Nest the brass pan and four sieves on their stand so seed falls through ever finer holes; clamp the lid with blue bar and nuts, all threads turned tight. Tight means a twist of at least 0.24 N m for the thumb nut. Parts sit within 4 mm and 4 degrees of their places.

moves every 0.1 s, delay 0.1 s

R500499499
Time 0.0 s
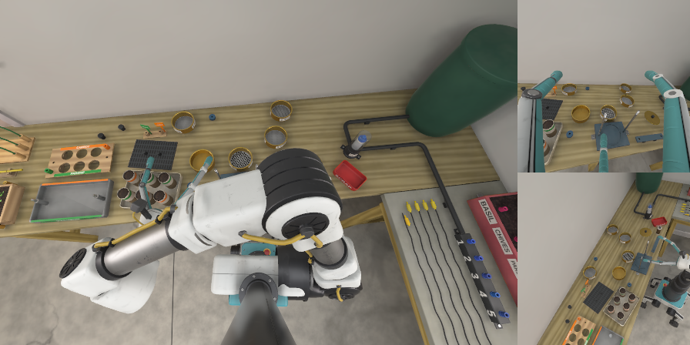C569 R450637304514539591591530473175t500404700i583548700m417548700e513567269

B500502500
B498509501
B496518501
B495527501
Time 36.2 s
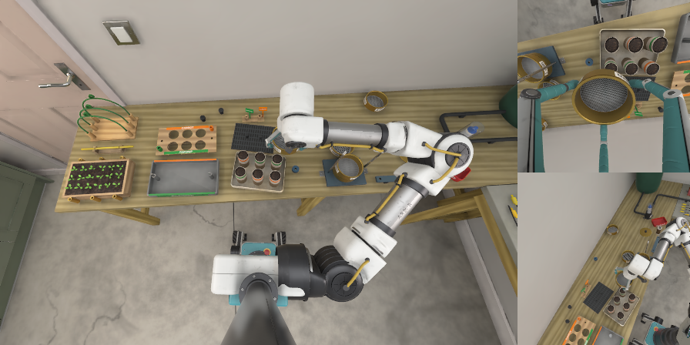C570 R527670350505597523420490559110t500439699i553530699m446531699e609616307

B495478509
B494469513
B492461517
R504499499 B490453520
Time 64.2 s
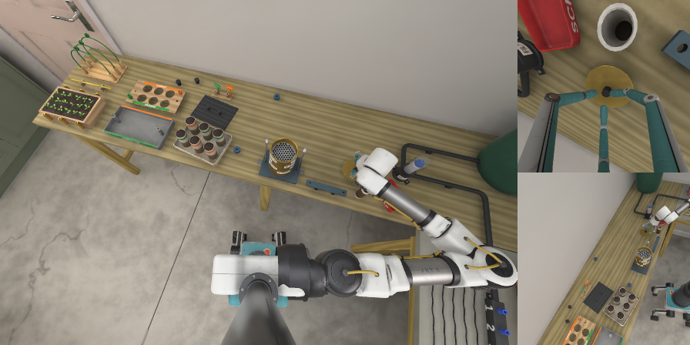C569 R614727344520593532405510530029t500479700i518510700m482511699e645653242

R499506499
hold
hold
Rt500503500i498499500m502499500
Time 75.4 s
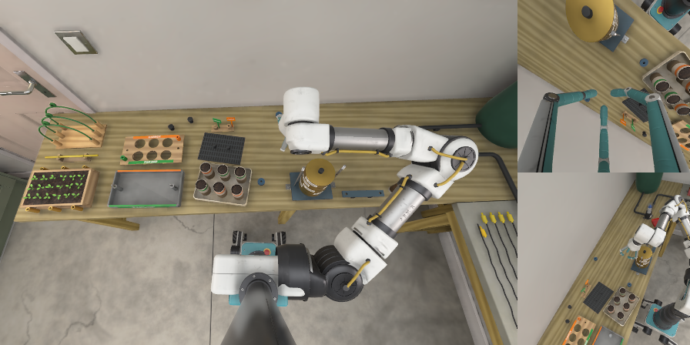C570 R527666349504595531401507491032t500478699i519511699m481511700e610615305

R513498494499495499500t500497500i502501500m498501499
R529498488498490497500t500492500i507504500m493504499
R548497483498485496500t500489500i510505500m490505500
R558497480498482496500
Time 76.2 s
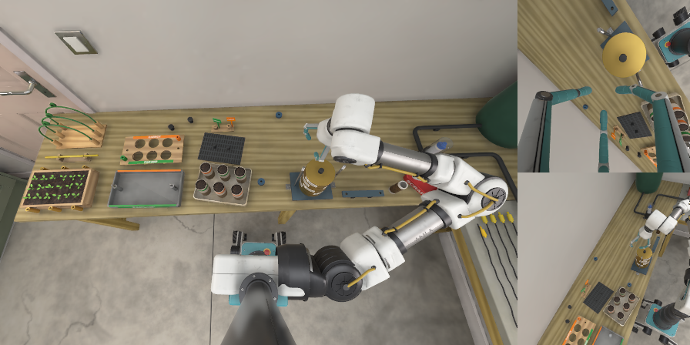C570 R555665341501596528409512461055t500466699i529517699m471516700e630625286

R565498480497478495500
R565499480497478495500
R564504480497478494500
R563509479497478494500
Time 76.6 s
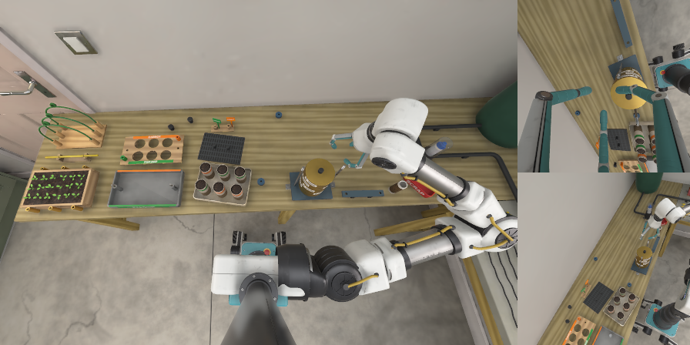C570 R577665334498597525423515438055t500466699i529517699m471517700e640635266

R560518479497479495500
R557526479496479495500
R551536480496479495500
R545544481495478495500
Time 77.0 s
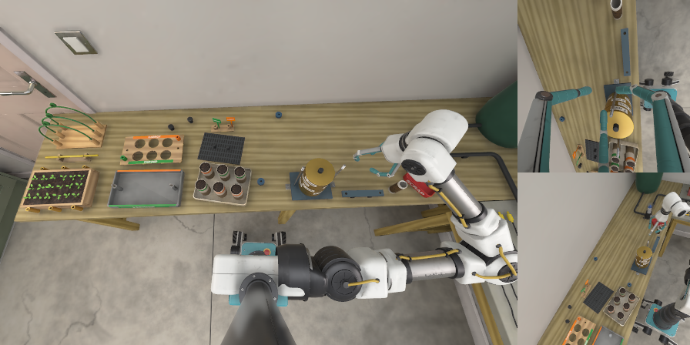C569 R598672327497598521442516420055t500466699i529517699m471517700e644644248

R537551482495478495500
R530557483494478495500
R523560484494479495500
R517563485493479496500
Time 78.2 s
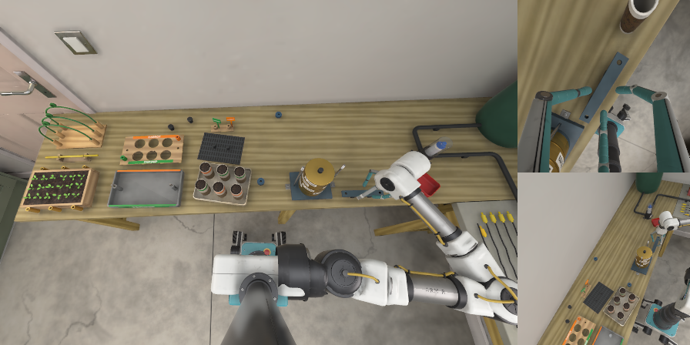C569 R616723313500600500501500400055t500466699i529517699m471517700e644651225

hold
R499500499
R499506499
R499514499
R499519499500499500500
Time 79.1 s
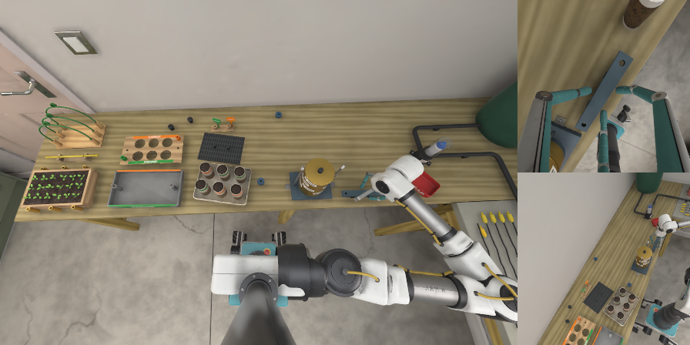C569 R616730313500600500502500400055t500466699i529517699m471517700e644650226

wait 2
Rt500505500i495498500m505497500
Rt500511500i491495500m510495500
Rt500511500i490494500m510494500
Rt500502499i496498499m504498499
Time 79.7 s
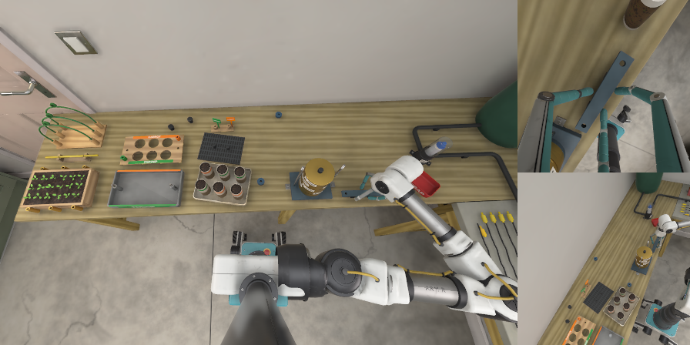C569 R616730313500600500502500400044t500472699i525515699m476514700e644650226

Rt500506498i491495497m509494497
Rt500512496i486491495m515491494
R499490499t500514497i487491496m515490495
R499475500t500515496m514489495
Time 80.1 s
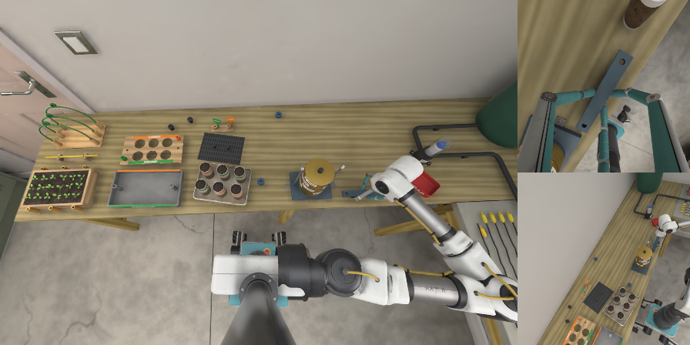C569 R616730313500600500502500400033t500475699i518511698m482512699e644650226

R499457504502500500500i490491497m512489496
R499443509504500501500m511488496
R500434513506500501500
R501431516507500502500e501501508
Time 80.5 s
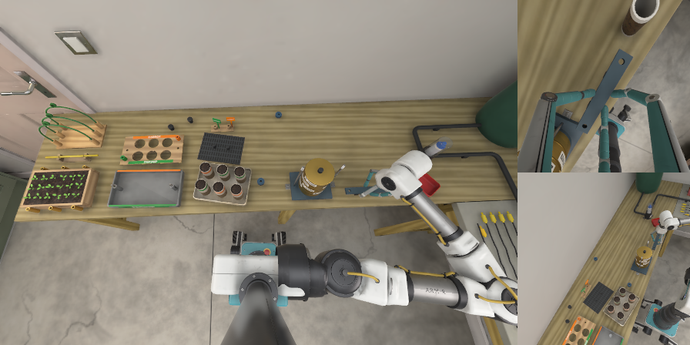C569 R616719315500600502502502400032t500476699i517511698m483512698e644650225

R500430517508500502500t500513496i490490496m511487495e502503511
R499431517508500502500
R492432517508500502500
R482435517507500502500t500514497i492490497
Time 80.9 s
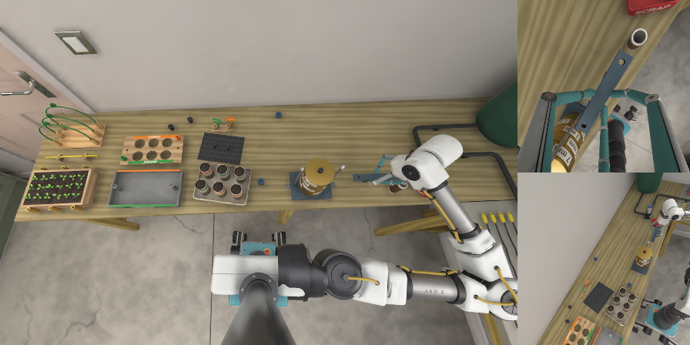C569 R617695321497599512502512401032t500475698i517511698m482511699e644650229

R469442517506499502500
R455452517504499501500m510487496
R444464514
R435474511500500500500
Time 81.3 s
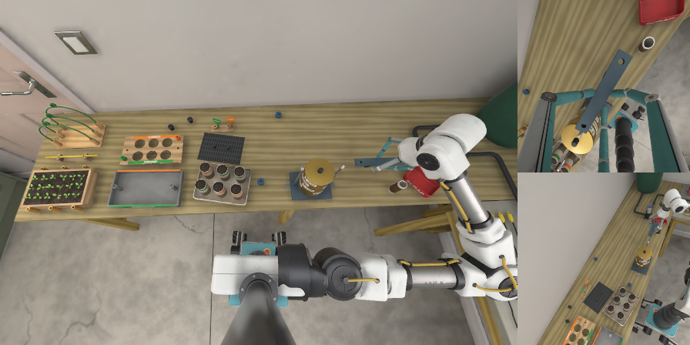C569 R608675328495598519502519402032t500474699i517510698m482510698e644647241

R431484505497500499500
R428491500495499499500t500515496i493490497e488481552
R428496494492499498500e485480553
R429500489489499498500i487493495m515492495e480477554
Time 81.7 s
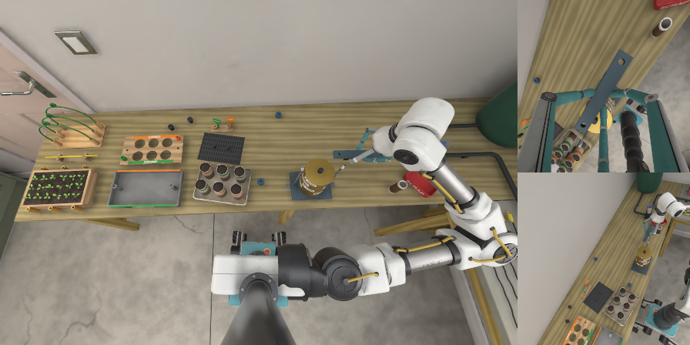C569 R585668331496598517503517401032t500474699i517510698m482510699e642641261

R437506486488500497500
R450513486489500498500
R467515488492500498500i489491496m513488495
R483510492
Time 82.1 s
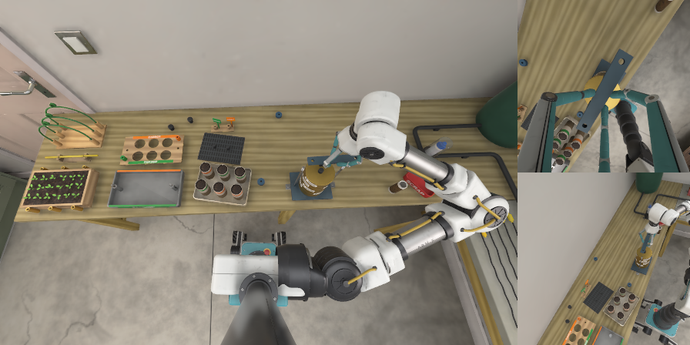C570 R564670326500600504503504400030t500475699i515511698m483512699e635634279

hold
hold
R499499498500500501500
Ri490490496m512487495
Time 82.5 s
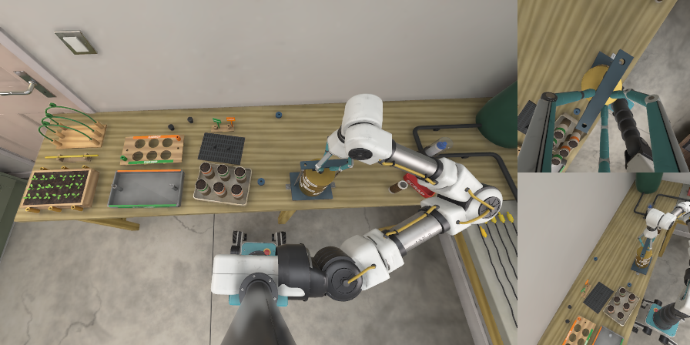C570 R560673324501600500504500400030t500475699i515511698m483512699e633633283

hold
R498500499
R498503499500501500500
R497507499
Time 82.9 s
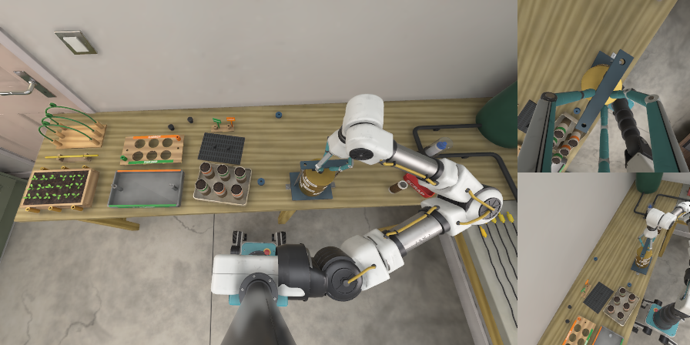C570 R560673324500600500504500400030t500475699i515511698m483511699e634634282

R498510499
R498512498
R498513498i491489496
R499513499
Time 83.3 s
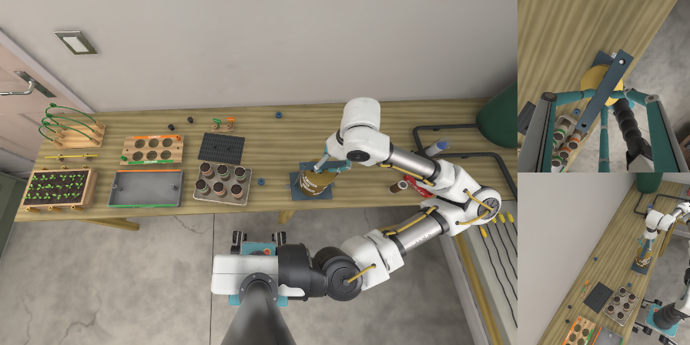C570 R560677324500600500503500400030t500475699i515511698m483511699e634635282

R499513499
R499513499
R499513499
R498510499i491490496m511487494
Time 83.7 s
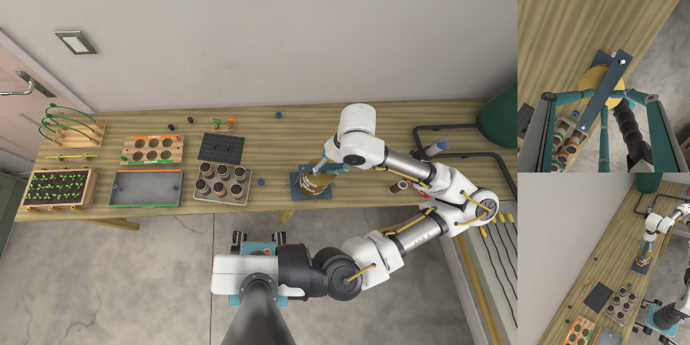C570 R560682324500600500503500400030t500475699i516510698m483511699e635637281

hold
hold
hold
Rt500507498i496495498m506493498
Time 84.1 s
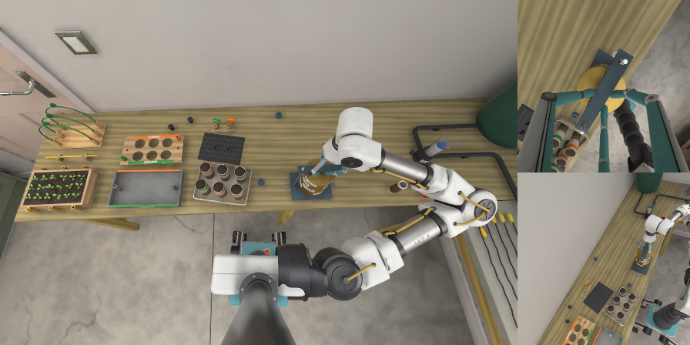C570 R560685324500600500503500400030t500475699i516510698m483511698e635639281

R499499499t500501500i500500501m500500501
Rt500499500i501500500m499501500
R499497500t500499500i501501500m499501500
R497486503500502500500t500498500i502501500m499500500
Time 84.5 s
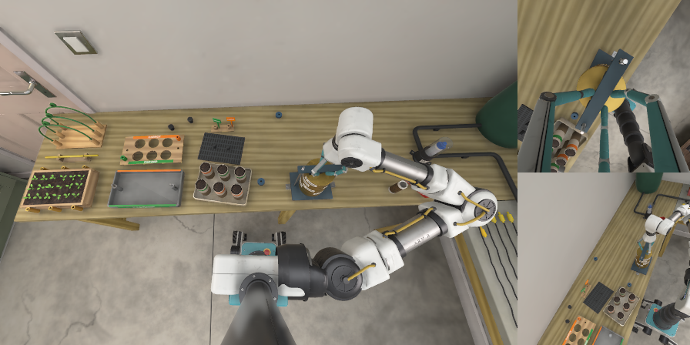C570 R560684324500600500503500400034t500473699i517512698m482512699e635639281

R495476511500504500500t500498500i503501500m498501500
R488479529500507500500t500494500i510504500m491504500e486488522
R482491547500510500500t500496501i512502501m489501500
R477505562501512500500t500498500i510498500m488499500
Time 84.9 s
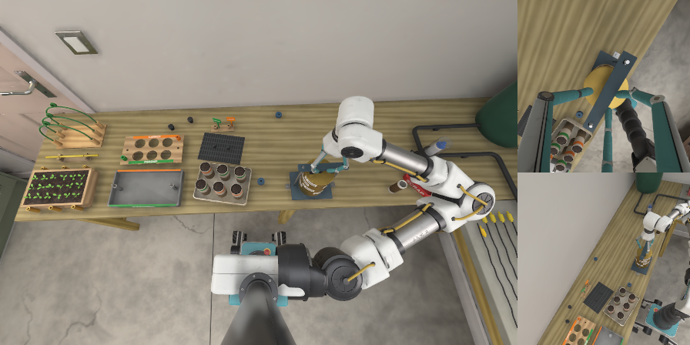C569 R558679330500600499498499400054t500468699i524526699m482528699e632636286

R475513571502513500500i506485500m484486501
R473521577502514500500i498469500m478469504
R496502509499500500500t500494501i497463500m481460504 B500500500
Rt500490501i497461499m475460503
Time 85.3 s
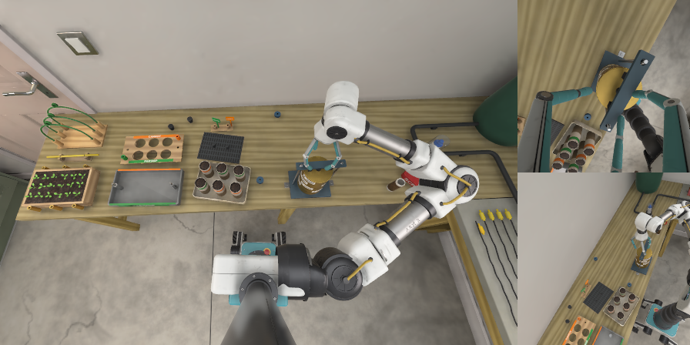C569 R553681340501600496492496400089t500467699i539549699m480554696e625636299

Rt500492500i495457498m473457502
Ri494456497m471455502
Ri492452496m472452501
R498500511i491450495m474451501
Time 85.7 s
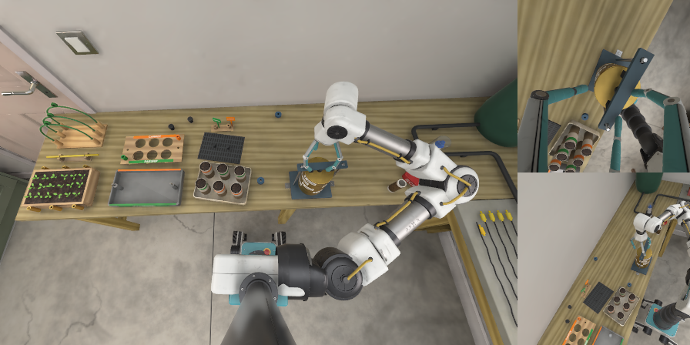C569 R554682337502600493492493401092t500458699i539545699m476550696e626636298

Ri490447494
R497499510i490444493m477451501
R497499510i490442492m478451501
R497499510i489442491m479452501
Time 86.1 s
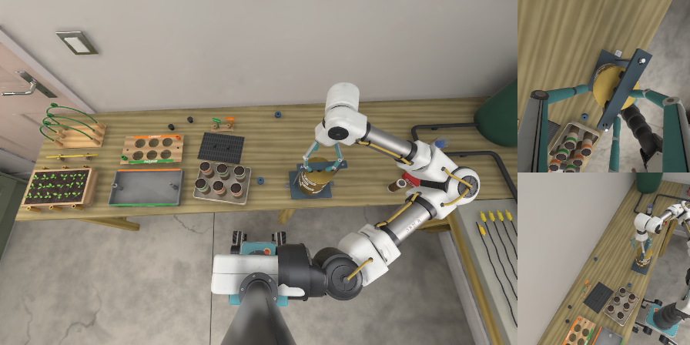C569 R555682337501600493492493401089t500458699i537542698m474548696e626636297

R497499511i487442491m481452501
R497499511i486443491m482453501
R496499511i486443490m483454501
R496499511i485444490m484454500
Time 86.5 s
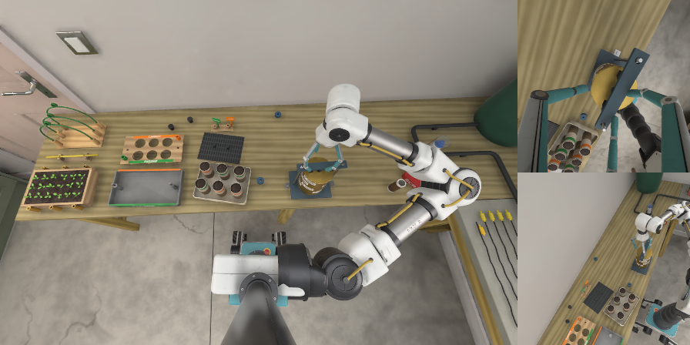C569 R555682336501600493492493401084t500458699i534537699m472543697e627636296

R496499511i485444490m485455500
R497499511t500498500i486446490m483457500
R499500507504499500500
R501502502505497500500t500498500
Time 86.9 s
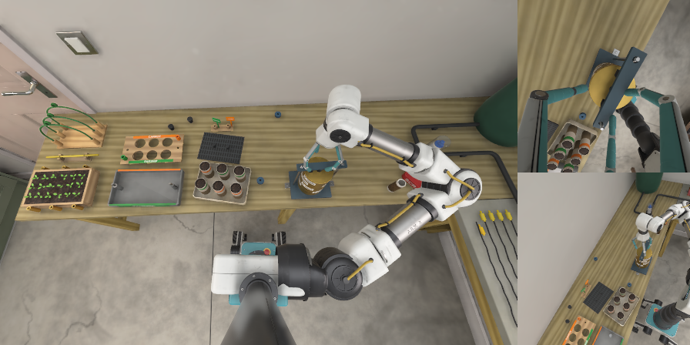C569 R555682335501600492492493401080t500457699i533533699m471539698e627636296

R504503497506495500500m485461499
R505505494507495500500i489452490
R506506493507495500500i491458490m488468498
R506507494506495499500i496462491m490471498
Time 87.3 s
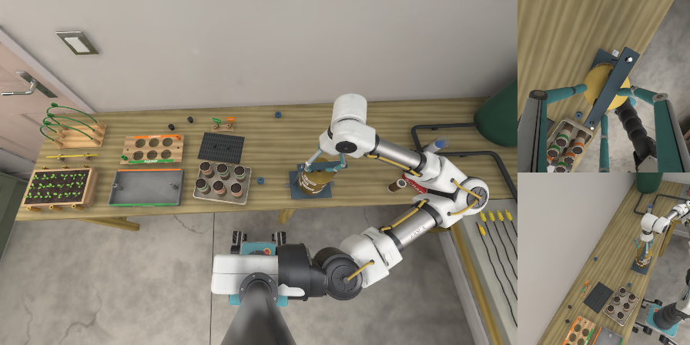C569 R557682330500600497498497400066t500456699i526517698m462520698e631637291

R505506499505497499500i500468493m492477499
Ri505474495m494483500
Ri510480497m496489500
Ri513483499m497491501
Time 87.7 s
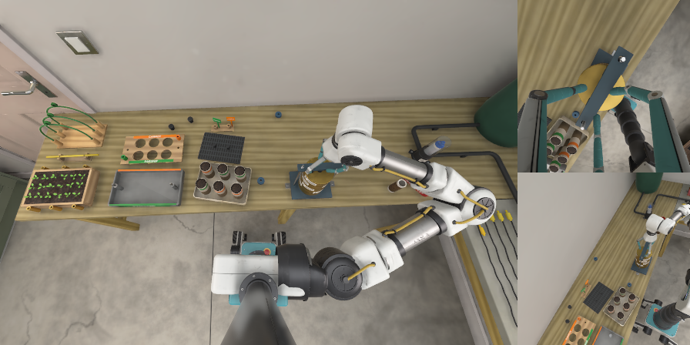C569 R559683326499600501502501400062t500456699i522507695m456508698e635639284

Ri516486500m497493501
Ri518488500m498494501
Ri520490500m497495501
R501502506i522492500m497496501
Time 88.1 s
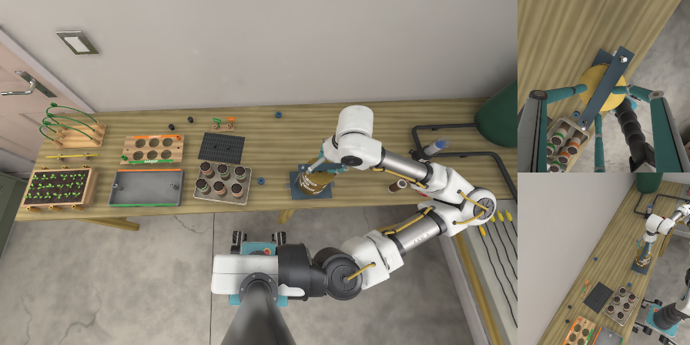C569 R559683326499600502502502400064t500456699i526509697m458511699e635639284

Ri524494500m497497501
Ri525496501m497498501
R502500504i521495500m496495500
R501494503i517494500m497496500
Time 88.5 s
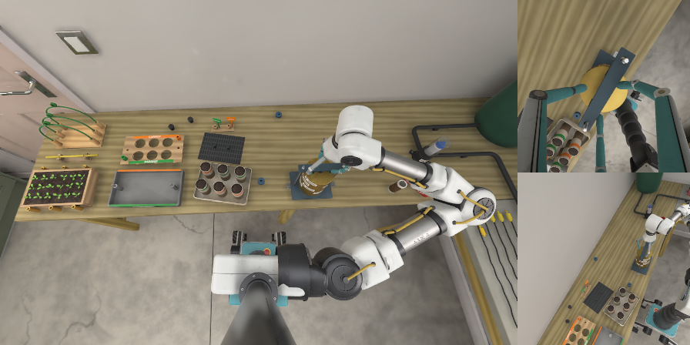C569 R560683327500600502502502400076t500456699i541513699m457515700e635639283

R500488502i514494499m498496500
R500481502i510495499m500497500
R499478501i507496499
R499482500i500498500m502498499
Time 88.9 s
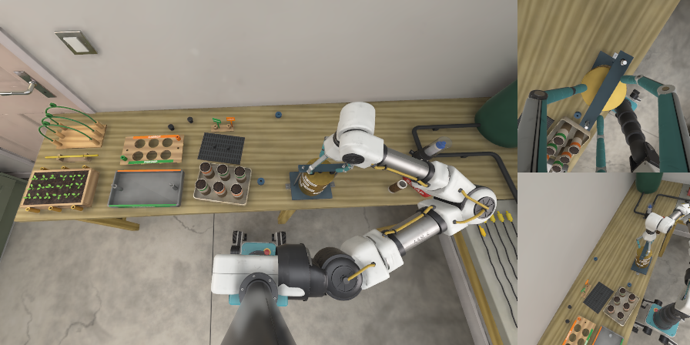C569 R560680327500600502501502400086t500456699i554511699m455517701e634638283

Ri490506501m504498499
Ri487508501m505499499
R498498499i488510500m505500499
Rm504502500
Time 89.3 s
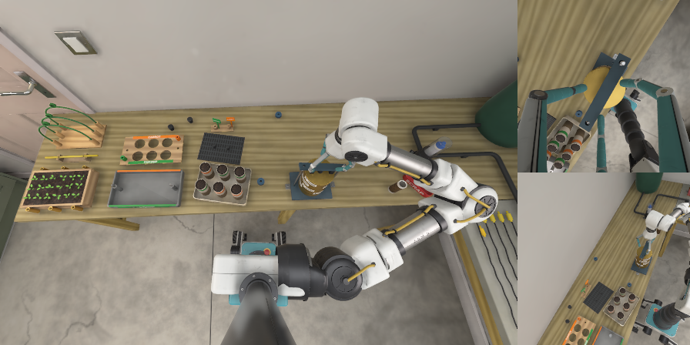C570 R560676326501600502502502400078t500456699i543517700m459517699e633636283

Ri497503500m502505500
hold
hold
R501501497494499504500t500505500i496498500m504498500
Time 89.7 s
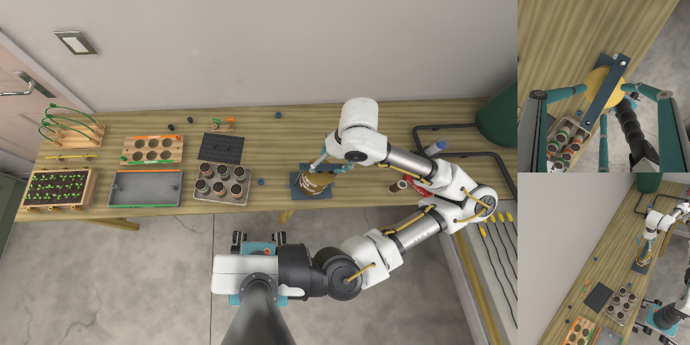C570 R559676326501600502502502400076t500456699i539522699m462521699e633636284

R503503496488498508500e506506490
R505509497483497511500t500505500i496498500m504498500
R505513499483498511500t500504499i495497499m505497499
R503512499488499508500t500501500i498499500m501500500
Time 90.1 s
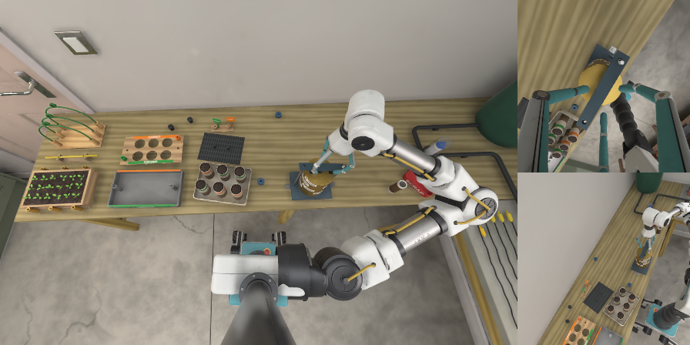C570 R560678325492599488504489401066t500461699i535520699m466519699e634637282

hold
hold
hold
hold
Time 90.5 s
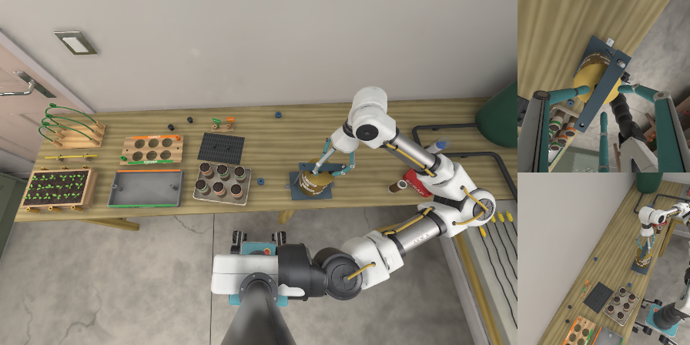C570 R561681324486597481506481402064t500462699i533519699m467519699e635640281

R498499500t500503500i498499500m502499500
R498499501501500500500t500508500i493496500m507496500
R498499501502500500500t500512500i490494500m510494500
R499499501t500512500i490494500m510494500
R499499501t500501500i499499500m501499500
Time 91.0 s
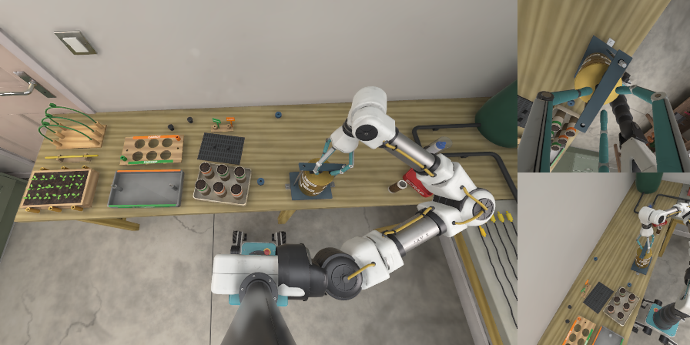C570 R560681325486597481506482402049t500470699i527515700m473515699e635640281

R499499500501500500500t500503498i495497498m505497498
R498500499503500498500t500510497i488493496m512493496
R497501497505500496500t500518495i478488493m522487493
R497501496507500495500i481488494m519488494
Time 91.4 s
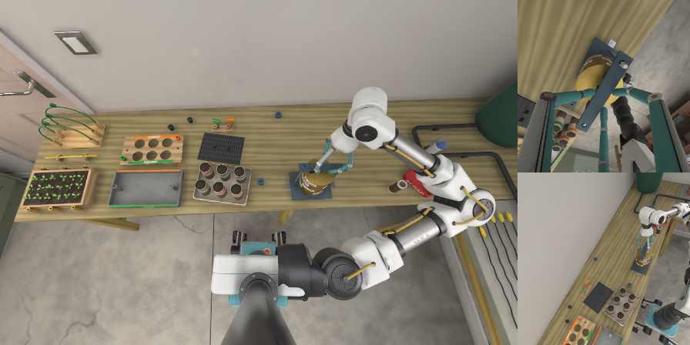C570 R560681325487598483506484401037t500475698i521513698m479513698e635640281

R497501496507500494500t500516496i484489494
R497501496508500494500t500517496i487489495
R497502497508500494500
R496502497508500494500
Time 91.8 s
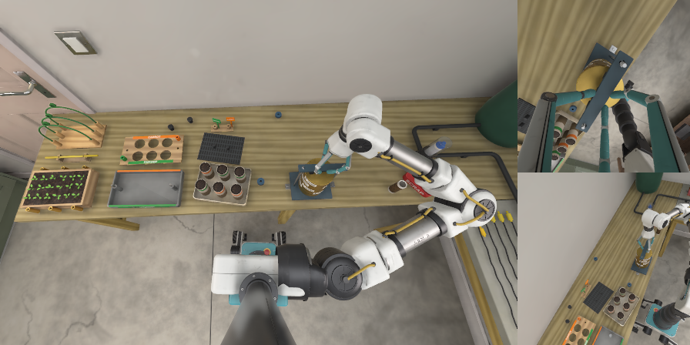C570 R560682325493599491505492400030t500476698i516512698m484512698e635639281

R497502497507500495500
Rm514487495
R498500498502500498500
hold
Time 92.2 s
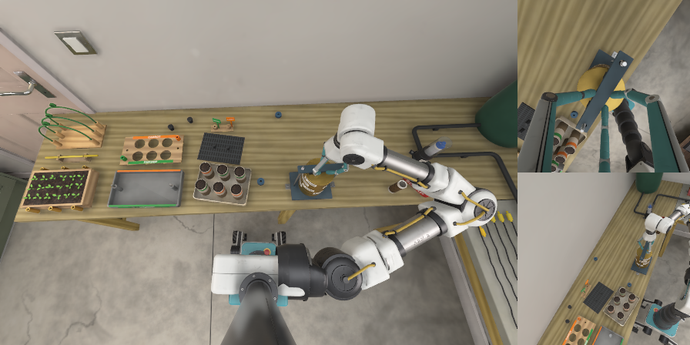C570 R560683325499600500504500400030t500476699i516512698m484512698e635639281

hold
hold
R499498499498501502500i488488495m514487494
R499499500497502503500
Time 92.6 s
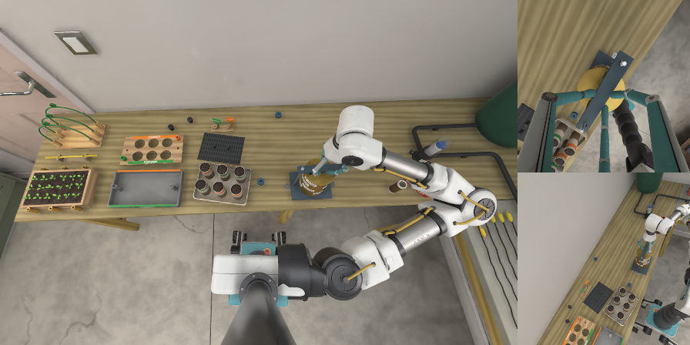C570 R560683325500600500504500400030t500476699i515512698m484512698e635639281

R499501500
R499503499
R499503498i488488495m513486494
hold
